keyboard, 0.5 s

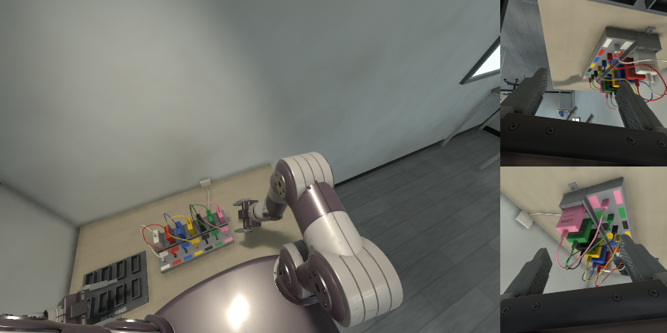R -49 710 347, -56 79 25, 9 36 -93, 94. L -433 722 69, 55 73 40, -46 -13 88, 94. Base. Camera 914, 0 75 66, 100 0 0

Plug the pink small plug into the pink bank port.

R> d20 r14 s41 k13 e4 j4 L> w1
